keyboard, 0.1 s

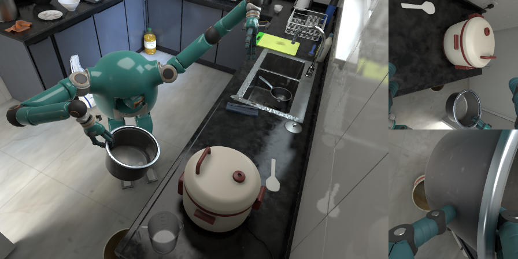R -332 938 776, 35 94 -2, 94 -35 -1, 1, tips 0 -5 144, 12 13 145, -12 13 145. L 294 572 1069, -5 69 -73, -38 -68 -62, 126, tips 0 75 145, 12 -74 147, -12 -74 147. Camera 1893, 6 72 70, 100 -8 0

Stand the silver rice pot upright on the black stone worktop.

R> d14 r7 w13 e1 l3 x1
